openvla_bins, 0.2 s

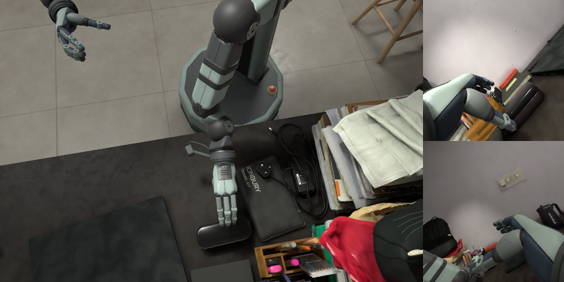R -262 -230 753, 92 39 -10, -37 71 -60, 81, tips 13 -10 103, 18 89 104, 3 90 105, -11 90 102. L 27 171 846, 6 88 48, -7 -47 88, 81, tips 13 8 104, 18 -87 105, 4 -87 106, -10 -86 102. Camera 937, 0 -37 -93

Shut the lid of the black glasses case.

128 128 128 128 128 128 255 128 128 128 128 128 128 128 128 128 128 128 128 126 102 114 109 129 127 253 128 128 128 128 128 128 128 128 128 128 127 128
